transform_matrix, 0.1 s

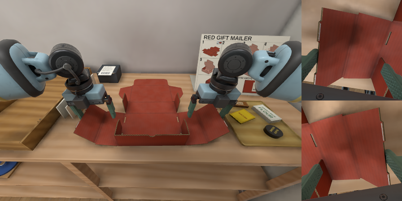R 513 -201 930, 0 4 -100, 0 -100 -4, 110. L 504 203 930, 0 -6 -100, 2 -100 6, 110. Base. Head 1 41. Camera 218 1 1257, 75 1 -66, 1 -100 0
right matrix: 1.000 -0.001 0.001 0.513 -0.001 -0.999 0.043 -0.201 0.001 -0.043 -0.999 0.930; gripper: 0.110
left matrix: 1.000 0.018 0.003 0.504 0.018 -0.998 -0.062 0.203 0.002 0.062 -0.998 0.930; gripper: 0.110
base: 0.000 0.000 0.000
head: 0.013 0.722

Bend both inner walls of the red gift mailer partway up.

right matrix: 1.000 0.000 0.001 0.512 0.000 -0.999 0.049 -0.163 0.001 -0.049 -0.999 0.968
left matrix: 1.000 0.016 0.003 0.504 0.016 -0.998 -0.067 0.164 0.002 0.067 -0.998 0.968
